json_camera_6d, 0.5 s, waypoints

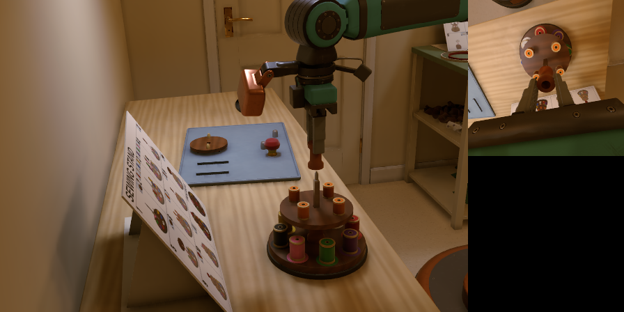R 154 -24 971, 7 92 39, 13 38 -92, 29. Camera 601, -6 -92 -39
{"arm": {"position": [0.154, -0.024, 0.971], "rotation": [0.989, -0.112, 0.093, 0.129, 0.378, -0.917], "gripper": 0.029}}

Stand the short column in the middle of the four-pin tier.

{"arm": {"position": [0.156, 0.008, 0.986], "rotation": [0.989, -0.112, 0.093, 0.129, 0.378, -0.917], "gripper": 0.019}}
